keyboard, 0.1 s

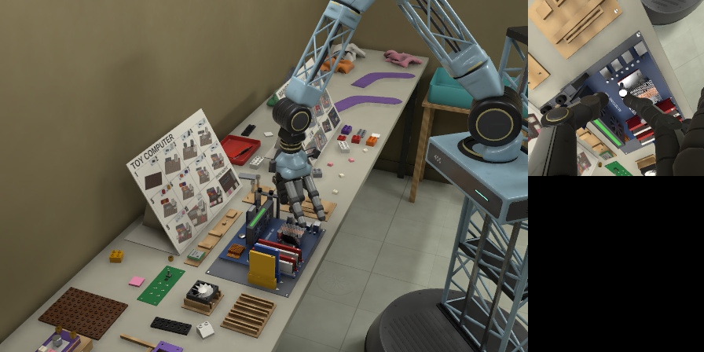R 85 914 1426, 0 100 0, 49 0 -87, 22, tips 0 -24 175, 30 125 157, 0 22 178, -30 121 161. Camera 1015, 1 50 87, 100 -1 0

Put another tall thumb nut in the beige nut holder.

> f4 s2 x1
